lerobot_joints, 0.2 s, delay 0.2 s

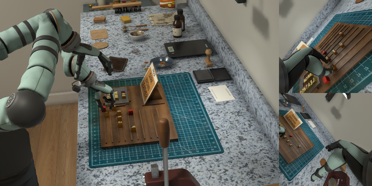R joints 115 84 -60 120 134 -115 103, 419 -207 326, 0 0 -100, 100 0 0, 81, tips 13 -10 103, 18 89 104, 3 90 105. L joints 104 47 -92 116 80 -81 115, 485 33 59, 0 0 -100, -98 18 0, 10, tips 13 -23 105, 13 -55 105, 5 -36 62. Torso joints 236. Base. Camera 260 -1457 952, 20 85 -49, 96 -27 -6
{"right_j1.pos": 115.0, "right_j2.pos": 83.5, "right_j3.pos": -59.6, "right_j4.pos": 119.9, "right_j5.pos": 134.0, "right_j6.pos": -115.3, "right_j7.pos": 102.8, "right_grip.pos": 100, "right_thumb_x.pos": 12.6, "right_thumb_y.pos": -10.3, "right_thumb_z.pos": 103.3, "right_index_x.pos": 17.8, "right_index_y.pos": 89.0, "right_index_z.pos": 104.3, "right_middle_x.pos": 3.4, "right_middle_y.pos": 89.6, "right_middle_z.pos": 105.3, "left_j1.pos": 103.6, "left_j2.pos": 47.3, "left_j3.pos": -91.7, "left_j4.pos": 116.0, "left_j5.pos": 79.9, "left_j6.pos": -80.7, "left_j7.pos": 114.7, "left_grip.pos": 13, "left_thumb_x.pos": 12.6, "left_thumb_y.pos": -23.1, "left_thumb_z.pos": 104.7, "left_index_x.pos": 12.8, "left_index_y.pos": -55.5, "left_index_z.pos": 105.3, "left_middle_x.pos": 5.2, "left_middle_y.pos": -36.4, "left_middle_z.pos": 62.4, "t1.pos": 236.2, "forward.pos": 0.0, "left.pos": 0.0, "turn_left.pos": 0.0}

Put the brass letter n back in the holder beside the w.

{"right_j1.pos": 115.0, "right_j2.pos": 83.5, "right_j3.pos": -59.6, "right_j4.pos": 119.9, "right_j5.pos": 134.0, "right_j6.pos": -115.3, "right_j7.pos": 102.8, "right_grip.pos": 100, "right_thumb_x.pos": 12.6, "right_thumb_y.pos": -10.3, "right_thumb_z.pos": 103.3, "right_index_x.pos": 17.8, "right_index_y.pos": 89.0, "right_index_z.pos": 104.3, "right_middle_x.pos": 3.4, "right_middle_y.pos": 89.6, "right_middle_z.pos": 105.3, "left_j1.pos": 101.7, "left_j2.pos": 45.7, "left_j3.pos": -93.0, "left_j4.pos": 115.4, "left_j5.pos": 77.3, "left_j6.pos": -81.6, "left_j7.pos": 118.3, "left_grip.pos": 16, "left_thumb_x.pos": 12.6, "left_thumb_y.pos": -21.1, "left_thumb_z.pos": 104.7, "left_index_x.pos": 12.8, "left_index_y.pos": -57.5, "left_index_z.pos": 105.3, "left_middle_x.pos": 5.4, "left_middle_y.pos": -36.5, "left_middle_z.pos": 62.3, "t1.pos": 236.2, "forward.pos": 0.0, "left.pos": 0.0, "turn_left.pos": 0.0}
